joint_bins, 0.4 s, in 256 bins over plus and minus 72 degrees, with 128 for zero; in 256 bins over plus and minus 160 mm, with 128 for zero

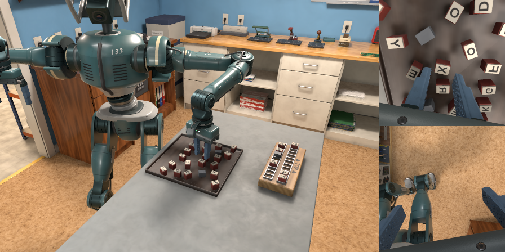R joints 110 85 -84 138 -69 106 -124, 271 -310 1076, 0 0 -100, 0 -100 0, 110. L joints 56 89 -66 121 -95 83 -3, 335 400 922, -1 1 -100, -57 -82 0, 32. Torso joints 403. Base. Camera 1124 431 1488, -86 -8 -50, -9 100 -1

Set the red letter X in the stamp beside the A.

128 128 128 128 128 128 128 255 127 127 127 127 127 127 128 74 128 128 128 128
